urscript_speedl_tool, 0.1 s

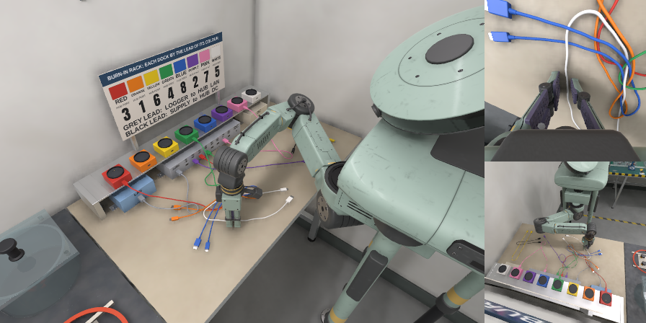R -32 713 517, 0 100 0, 4 0 100, 20. Base. Camera 1582, 0 67 74, 100 1 0

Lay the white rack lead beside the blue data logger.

speedl(in_tool([0.000, 0.000, 0.000, 0.00, 0.00, 0.00]), a=5)
rq_move(255)
set_base([0.000, 0.000, 0.00])
